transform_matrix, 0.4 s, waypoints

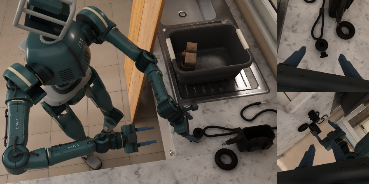R 568 -38 182, 59 77 -24, -65 63 42, 45. L 672 110 124, 43 33 -84, 61 -80 0, 92. Camera 839 -393 1180, -37 41 -83, 79 61 -6
right matrix: -0.476 -0.651 0.591 0.568 0.089 0.633 0.769 -0.038 -0.875 0.418 -0.244 0.182; gripper: 0.045
left matrix: 0.671 0.605 0.429 0.672 0.508 -0.796 0.329 0.110 0.540 -0.003 -0.842 0.124; gripper: 0.092

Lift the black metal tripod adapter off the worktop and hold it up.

right matrix: -0.476 -0.652 0.591 0.567 0.088 0.633 0.769 -0.038 -0.875 0.418 -0.244 0.182
left matrix: 0.669 0.606 0.431 0.675 0.510 -0.796 0.326 0.114 0.540 0.001 -0.842 0.113
